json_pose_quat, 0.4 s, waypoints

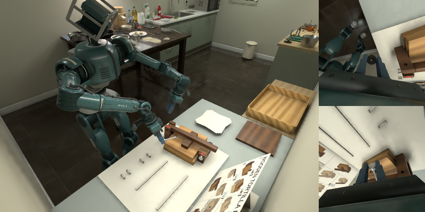R 559 -188 132, 43 8 -90, -72 63 -29, 21. L 478 73 118, -27 -26 -93, 68 -74 1, 26. Base. Camera 850 -778 824, -37 72 -59, 89 46 1
{"right": {"position": [0.559, -0.188, 0.132], "rotation": [0.219, -0.427, 0.875, -0.059], "gripper": 0.021}, "left": {"position": [0.478, 0.073, 0.118], "rotation": [0.076, 0.915, 0.354, -0.178], "gripper": 0.026}, "base": [0.000, 0.000, 0.000]}

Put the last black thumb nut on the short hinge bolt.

{"right": {"position": [0.528, -0.191, 0.135], "rotation": [0.255, -0.609, 0.749, -0.054], "gripper": 0.017}, "left": {"position": [0.519, 0.040, 0.155], "rotation": [0.172, 0.808, 0.493, -0.273], "gripper": 0.000}}
